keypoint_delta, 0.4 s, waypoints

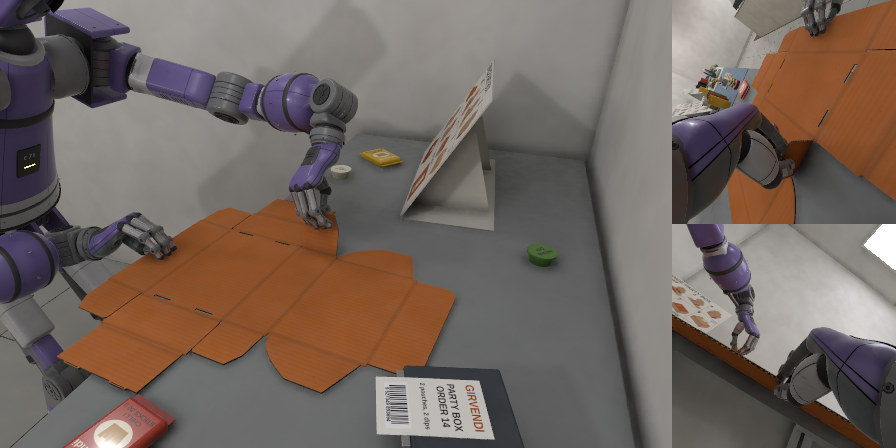R -312 480 790, 88 39 -28, 37 -92 -11, 0, tips 15 41 124, 21 54 125, 4 55 125, -13 53 121. L -25 428 811, 30 94 -19, 67 -6 74, 0, tips 18 -41 121, 20 -56 123, 5 -52 124, -12 -54 122. Base. Camera 1336, 0 47 88, 100 0 0

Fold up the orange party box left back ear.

R500501499500504502500505502t503537478i498476487m501489494r501494497 L495502489509498511509501512t502470484i499522491m500515493r500505500
